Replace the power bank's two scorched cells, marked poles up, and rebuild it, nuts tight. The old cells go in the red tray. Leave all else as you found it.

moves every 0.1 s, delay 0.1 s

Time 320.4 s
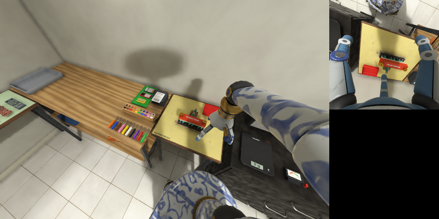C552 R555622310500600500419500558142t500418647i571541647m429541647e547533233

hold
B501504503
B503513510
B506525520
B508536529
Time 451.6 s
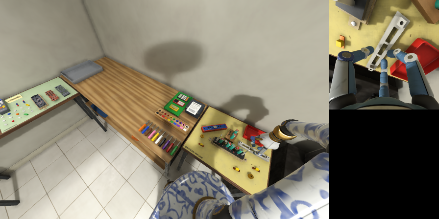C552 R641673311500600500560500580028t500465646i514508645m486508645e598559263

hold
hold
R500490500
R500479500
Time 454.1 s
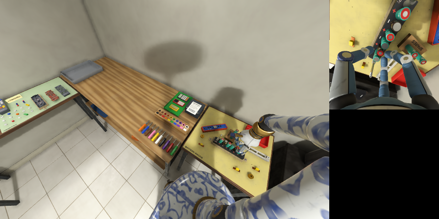C552 R608663310500600500560500580021t500465646i509505647m491505647e579544257

R499511499
R499506498
R499503498
hold
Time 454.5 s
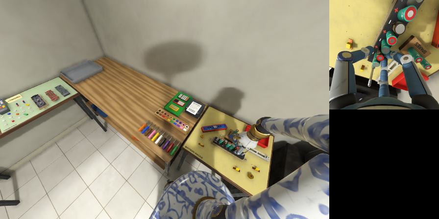C552 R608667309500600500560500580021t500465646i509505647m491505647e581545259

hold
hold
Rt500513500i498499500m502499500
hold
Rt500510500
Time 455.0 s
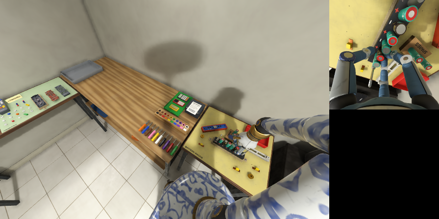C552 R607667309500600500560500580019t500467647i509505647m492505647e581545259

Ri497498499m503498499
Rt500504499i496497498
Rt500506499i496496497m504496498
Rt500507498i495495497m505495497
Rt500508498
Rt500509496i495494496m505494496
hold
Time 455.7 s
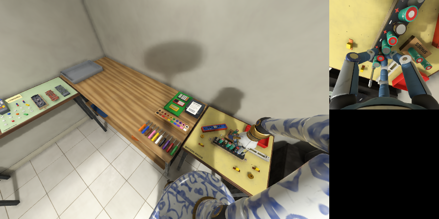C552 R607667309500600500560500580011t500477647i507505647m493505647e581545259

hold
R500493500
R500485500
R500476500
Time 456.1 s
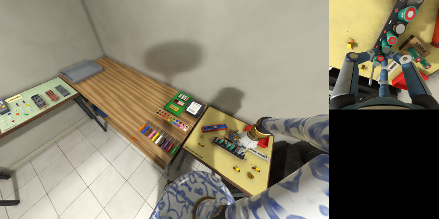C552 R607665309500600500560500580011t500477647i507505647m493504647e580545259

R500470500
R500467500
R502467501500502501500
R515471504503512503500
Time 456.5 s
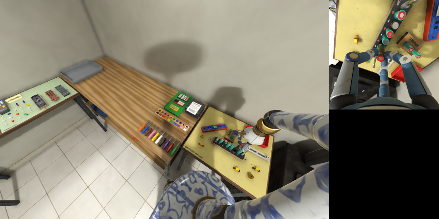C552 R607653309500600500560500580011t500477647i507505647m493504647e575541254

R529477508507523506500
R542487512509529507500
R548496515509529506500
R552500516509529505500
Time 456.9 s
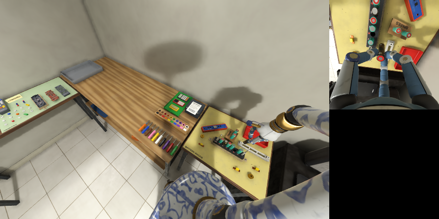C552 R620644314494599511582499557011t500477647i507504647m493504647e578541252

R552500516510528505500
R552500516511528503500
R551502516511529500500
R550505515511531499500
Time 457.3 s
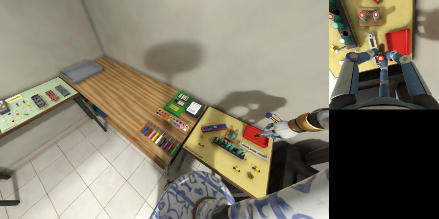C552 R642644321495596526598500519011t500477647i507504647m493504647e589548255

R548511515513533499500
R540524513514535497500
R531536510514536495500
R517541507512532495500
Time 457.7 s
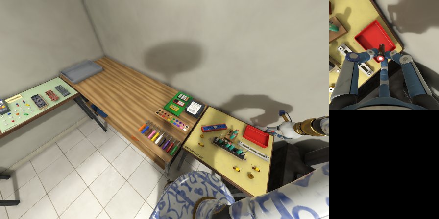C552 R661652328513590541596500471011t500477647i507505647m493504647e596554258

R506541503509526495500
R500533500507517495500
R498523498505508496500
R497516496499503500500
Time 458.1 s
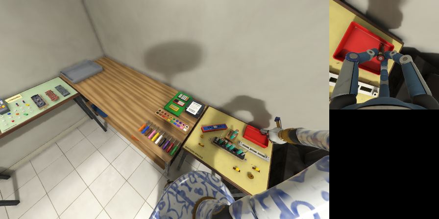C552 R665666329532584545581500442011t500477647i507504647m493504647e600559261

R495513495492501506500
R495511497485500512500
R497512497479500516500t500501500i500499500m500499500e490522544
R499514500475500518500m501499500
